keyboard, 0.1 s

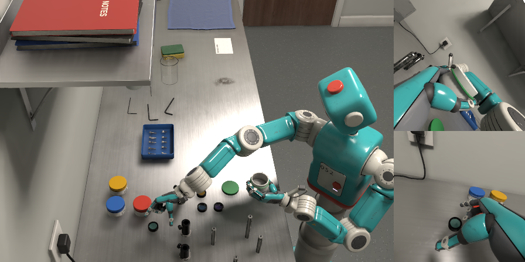R -97 1066 751, -26 74 -62, -94 -5 33, 47, tips 10 -8 81, 10 70 82, 4 28 49, -6 26 44, -14 26 40. L 182 975 826, -56 -40 73, 80 0 61, 39, tips 10 -8 83, 14 -62 84, 2 -52 84, -8 -54 80, -19 -57 72. Camera 1114, 1 69 72, 100 -1 0

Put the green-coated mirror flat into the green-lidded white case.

R> f4 w1 x1 L> x15
